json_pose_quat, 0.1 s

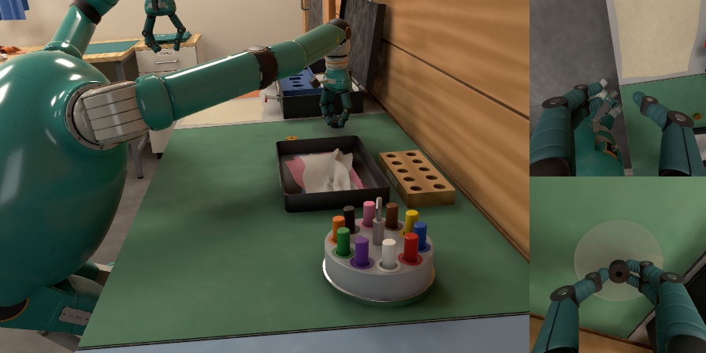R 718 -165 23, 0 1 -100, 7 100 1, 21, tips 0 -19 145, 12 18 146, -12 18 146. L 426 245 232, 1 0 -100, 71 -71 0, 42, tips 0 30 146, 12 -29 147, -12 -29 146. Base. Camera -164 -1115 433, 51 76 -40, 81 -58 -7
{"right": {"position": [0.718, -0.165, 0.023], "rotation": [0.002, -0.034, -0.999, -0.005], "gripper": 0.021, "thumb": [0.000, -0.019, 0.145], "index": [0.012, 0.018, 0.146], "middle": [-0.012, 0.018, 0.146]}, "left": {"position": [0.426, 0.245, 0.232], "rotation": [0.000, -0.924, -0.383, -0.005], "gripper": 0.042, "thumb": [0.000, 0.030, 0.146], "index": [0.012, -0.029, 0.147], "middle": [-0.012, -0.029, 0.146]}, "base": [0.000, 0.000, 0.000]}

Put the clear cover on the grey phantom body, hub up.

{"right": {"position": [0.716, -0.165, 0.025], "gripper": 0.006, "thumb": [0.000, -0.008, 0.141], "index": [0.012, 0.009, 0.143], "middle": [-0.012, 0.010, 0.144]}}
